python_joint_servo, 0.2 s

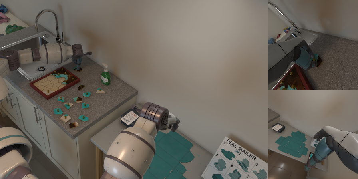R joints 28 105 17 100 101 -73 15, 606 -571 1355, 0 0 -100, 100 0 0, 119, tips 21 -14 152, 30 130 154, 6 130 155. L joints 100 44 -80 66 44 -86 92, 906 493 945, 1 -1 -100, -37 -93 0, 5, tips 22 -39 153, 24 -75 155, 9 -55 92. Torso joints 478. Base. Camera -73 -968 2286, 57 49 -66, 71 -70 10
right.servo_j([0.495, 1.840, 0.305, 1.751, 1.757, -1.276, 0.266])
right.gripper.move(0.119)
right.move_thumb(0.021, -0.014, 0.152)
right.move_index(0.030, 0.130, 0.154)
right.move_middle(0.006, 0.130, 0.155)
left.servo_j([1.738, 0.772, -1.403, 1.152, 0.771, -1.507, 1.611])
left.gripper.move(0.005)
left.move_thumb(0.022, -0.039, 0.153)
left.move_index(0.024, -0.075, 0.155)
left.move_middle(0.009, -0.055, 0.092)
torso.move(0.478)
base.move(0.000, 0.000, 0.000)

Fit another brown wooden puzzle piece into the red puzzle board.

left.servo_j([1.731, 0.771, -1.402, 1.149, 0.768, -1.501, 1.614])
left.gripper.move(0.000)
left.move_thumb(0.022, -0.043, 0.153)
left.move_index(0.025, -0.069, 0.155)
